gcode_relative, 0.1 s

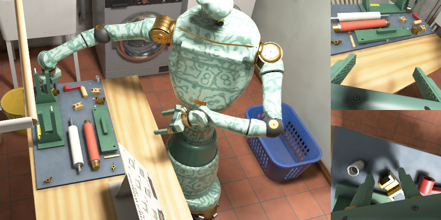R 194 -764 38, -4 -6 -100, -88 48 1, 46. L 330 -137 173, 0 -85 -53, -100 -1 1, 110. Base. Camera 1549 125 1532, -69 -14 -71, -29 95 9

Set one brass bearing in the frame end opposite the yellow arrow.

G4 P0
